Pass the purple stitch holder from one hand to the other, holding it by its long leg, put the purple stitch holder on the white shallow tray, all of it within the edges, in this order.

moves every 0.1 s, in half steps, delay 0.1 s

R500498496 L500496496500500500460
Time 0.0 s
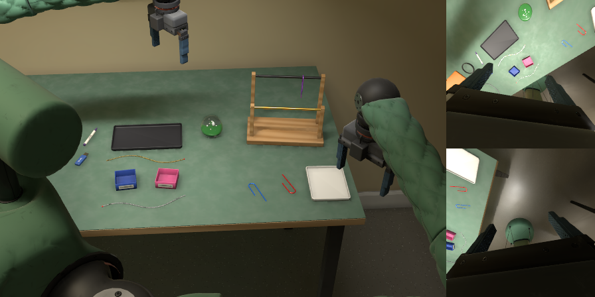C540 R579731500500600500567500426110e597692375 L466713606500600500567500426110e341677593

L508500498502500498460
L522510503506500494460
L540522507510498488463
L560532510515496482500
L576542514519496479500
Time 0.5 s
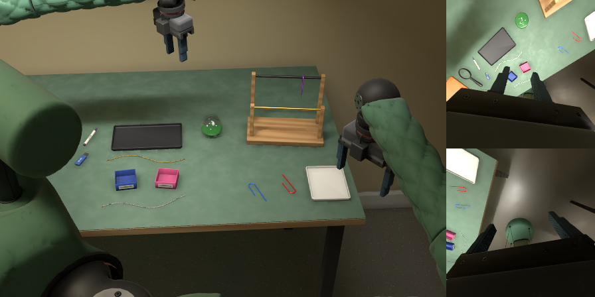C540 R579731500500600500567500426110e597692375 L470716607504600504568500426045e343678594

L587548519523496477500e550508514
L595552521525496475500
L595548521525496473500
L595552521525494471500
L593550521525494471500
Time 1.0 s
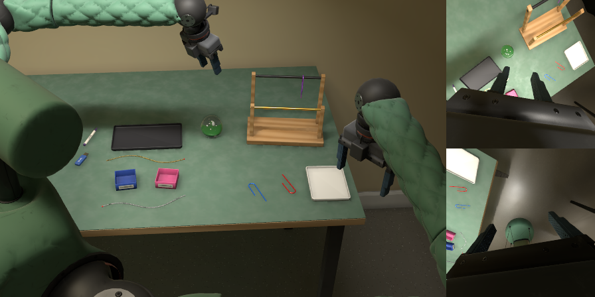C540 R579731500500600500567500426110e597692375 L496730613526593526571499430045e353681597

L593548519525496473500e570524512
L591546519525496473500
L591546519525496473500
L591550519525496473500
Re500508512 L593548519525496473500e584546507
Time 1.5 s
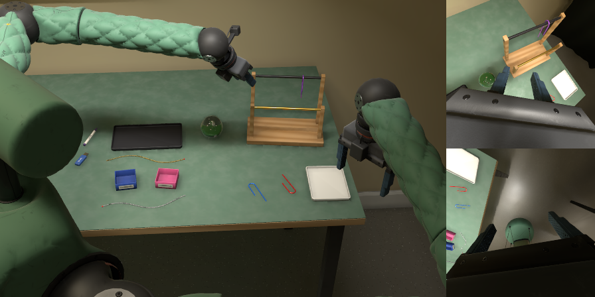C540 R579731500500600500567500426110e597692375 L521744620545577546574497432045e368688600

L593550521525496473500
L587546523523496475500
L583548529519496479500e588558495
L573544534514496484500e584550493
L559538536508498490500e570538492
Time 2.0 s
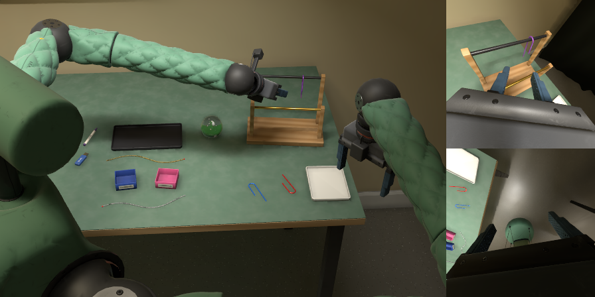C540 R579731500500600500567500426110e597691375 L543757626556557559575495434045e387701600

L543534533504500494500e558536492
L529518527e546520493
L514508514502500498500e530512495
R496498498 Le522516495
hold
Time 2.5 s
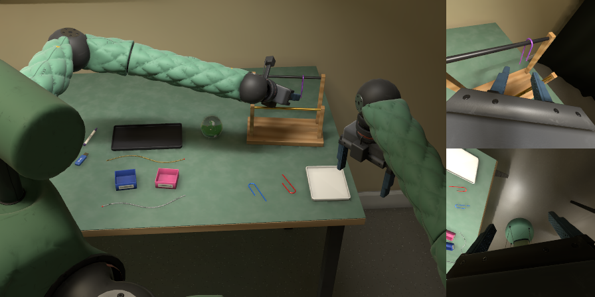C540 R579731499500600500567500426110e597693375 L553765634559552562575494434045e397706599

L496500498
hold
L500496500
L500494498
L498492498
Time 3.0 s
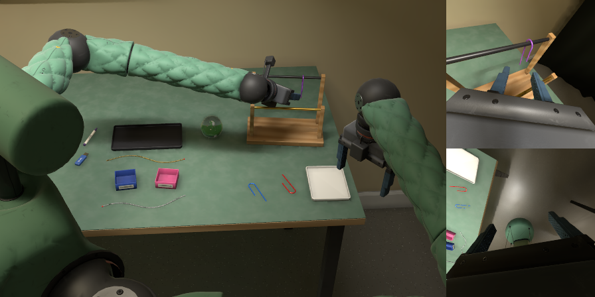C540 R579731500500600500567500426110e597691375 L554765634559552562575494434045e397707599

L498490498
hold
hold
hold
L504506504500500500481
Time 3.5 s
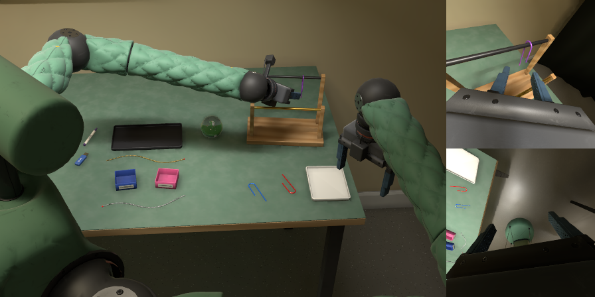C540 R579731500500600500567500426110e597691375 L553764634559552562575494434045e397707599

L508516510
L514526516
L519530521
L521528519500500500492
L519522519
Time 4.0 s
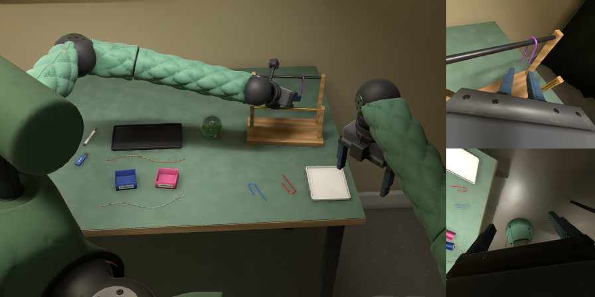C540 R579731500500600500567500426110e597691375 L557771638559552562575493434018e401710598

L519516521e544512489
L519514521
L515512518
L512512512
L506504506
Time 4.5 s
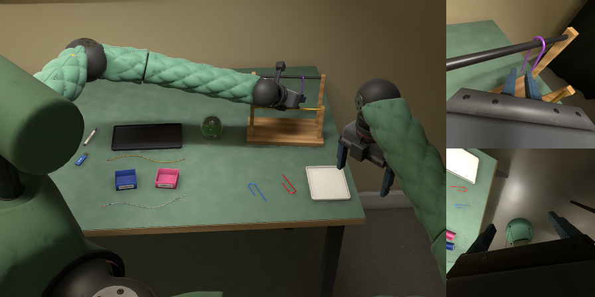C540 R579731499500600500567500426110e597691375 L562776644559552562575494434018e407712596

hold
hold
L498496498500500500482
hold
hold
hold
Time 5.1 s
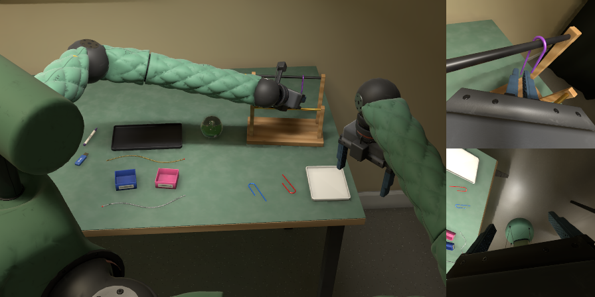C540 R579731499500600500567500426110e597691375 L563776644559552562575493434002e409713596

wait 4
L496498498
hold
L496500498
hold
hold
R498496502500502500460 L498490498500498498500
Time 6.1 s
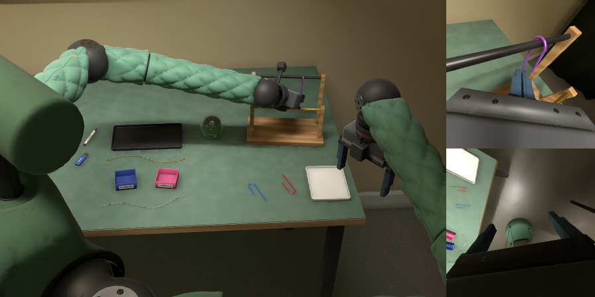C540 R579731499500600500567500426110e597691375 L563776644559552562575494434001e408713596

R496496506500504502460 L498480498498494496500
R494496512498506502460 L500470500496492496500
R494496514498508502460 L502464500494490494500e522494495
R491496520498510504460 L504460498492488492500e524494495
R489496522498510506460 L504462498490486492500e526494495
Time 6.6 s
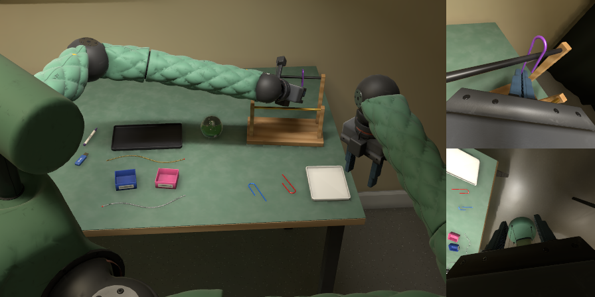C540 R579731502498600499563500423045e597691378 L563770645557552564579488440001e408712596

R489496528496512506479 L504466500488486492500e526504493
R489492532496514506500 L504470502488484492500e528508491
R487492536496516506500 L502480502488484492500e530508491
R487496534496518506500 L502490502486484490500e528514491
R487494536496518508500 L502496506484482490500e532518489
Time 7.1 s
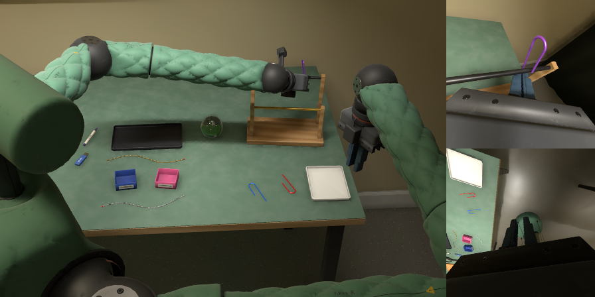C540 R576730510493600496554500416013e596691387 L565764645552554566584477452001e411710596

R487494536496516508500 L502504510482482489500
R487496536496516506500 L500514510480482487500
R487496536496516506500 L498520510480482487500
R487494536496518508500 L498520502480482485500
R487494534496518508500 L498518496478482485500e526526489
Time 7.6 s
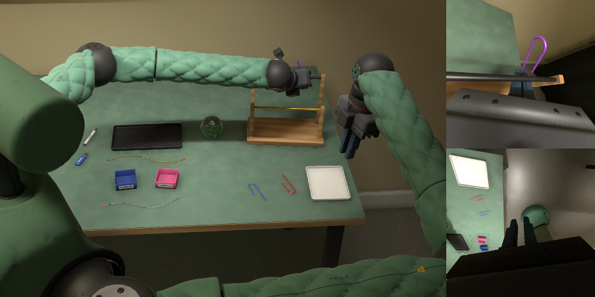C540 R573730521484598493539499408013e594691399 L565768648547561564588460474001e414715594

R487494534496516508500 L498516492476482485500e526520491
R489494536498516506500 L500508490475482483500
R489492536496518506500 L500506486473484481500
R489492536496518506500e486502550 L500502486473486481500
R487496536496516508500e487504548 L498500486475486481500
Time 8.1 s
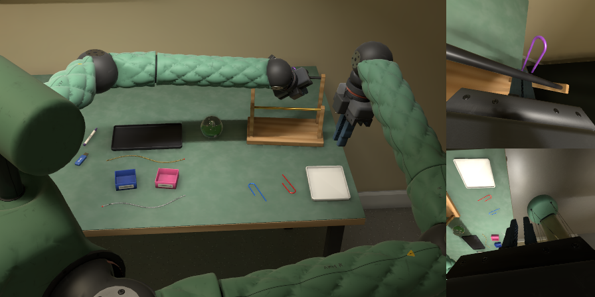C540 R570729531476597491523497403013e592692409 L565772646548567556582443499001e414719594

R487494536496516508500 L500494484475488479500e508524492
R487496534496516508500e484510552 L501496482475490477500e502532494
R489498534496518506500 L499500482477492477500e500534496
R489490538496518506500 L499488482479492477500
R487494534496516508500 L497494480481494477500
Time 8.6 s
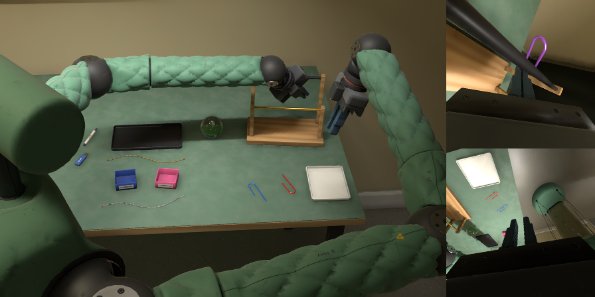C540 R567728541469595492509494401013e589692419 L566772643555569547570431520001e410724594

R487494534498516508500 L499492474485496476500
R489494536498518506500 L497492470487498476500
R489494536496518506500 L495488466493498478500
R489494536496516508500 L493482462497500478500
R489494536496516508500 L493476456501502480500e482524495
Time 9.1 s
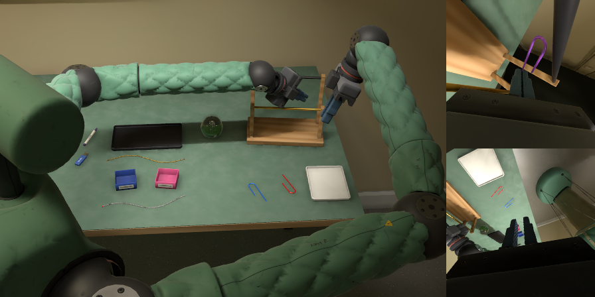C540 R564727552461592493493490401013e586693428 L565770636569561540551421533001e402731594

R489494536496518508500 L489470454505504482500e480522495
R489494536496518506500 L492468448511506482500e482522495
R489494534496516506500 L488470446514506484500
R489494534498516508500 L488470444518508487500
R489494536498518508500 L488472440520510489500
